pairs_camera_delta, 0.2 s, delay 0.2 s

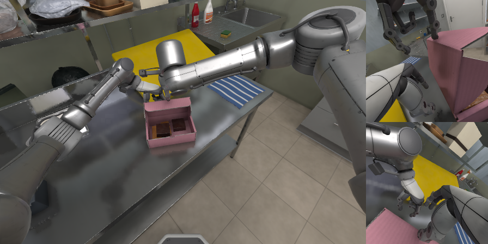R -71 -126 668, -1 65 76, -19 -75 64, 60, tips 12 13 134, 26 89 136, 7 89 135, -11 43 71. L -121 -69 786, 18 77 61, -97 25 -4, 24, tips 14 -22 134, 16 -78 135, 7 -47 80, -10 -43 71. Base. Head 0 49. Camera 1478, 0 -66 -75

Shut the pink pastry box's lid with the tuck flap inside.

R: position x=+10 y=+53 z=-13 rotation rx=+1.9 ry=-0.4 rz=+0.2 grip=-1 thumb thumb_x=+0 thumb_y=+0 thumb_z=+0 ring ring_x=+0 ring_y=+0 ring_z=+0 | L: position x=+44 y=+13 z=+1 rotation rx=-0.5 ry=-3.2 rz=+2.9 grip=-7 thumb thumb_x=+0 thumb_y=-5 thumb_z=+0 index index_x=+0 index_y=+5 index_z=+0 middle middle_x=+0 middle_y=+0 middle_z=+0 ring ring_x=+0 ring_y=+0 ring_z=+0 | base forward=+0 left=+0 turn_left=+0.0 | head pan=+0.2 tilt=+0.0
